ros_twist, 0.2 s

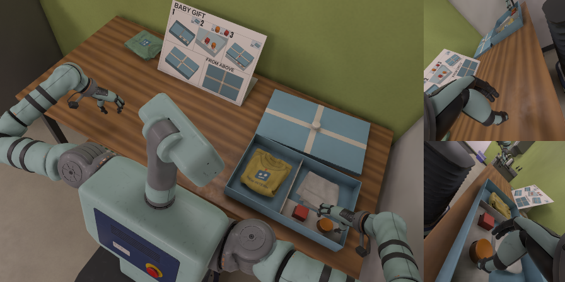R 369 -420 63, 2 6 -100, 35 93 6, 54, tips 12 6 104, 18 73 105, 3 72 105. L 339 415 103, 0 0 -100, -66 75 0, 32, tips 13 -17 105, 18 -62 106, 3 -62 105. Base. Camera -125 -200 994, 51 22 -83, 49 -87 7

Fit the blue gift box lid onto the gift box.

right_twist: {linear: {x: 0.026, y: 0.011, z: 0.108}, angular: {x: -0.01, y: 0.00, z: -0.20}}
right_gripper: {position: 0.055}
right_thumb: {thumb_x: 0.000, thumb_y: 0.000, thumb_z: 0.000}
right_index: {index_x: 0.000, index_y: 0.000, index_z: 0.000}
right_middle: {middle_x: 0.000, middle_y: 0.000, middle_z: 0.000}
left_twist: {linear: {x: 0.000, y: 0.000, z: 0.000}, angular: {x: 0.00, y: 0.00, z: 0.00}}
left_gripper: {position: 0.032}
left_thumb: {thumb_x: 0.000, thumb_y: 0.000, thumb_z: 0.000}
left_index: {index_x: 0.000, index_y: 0.000, index_z: 0.000}
left_middle: {middle_x: 0.000, middle_y: 0.000, middle_z: 0.000}
cmd_vel: {linear: {x: 0.000, y: 0.000}, angular: {z: 0.00}}
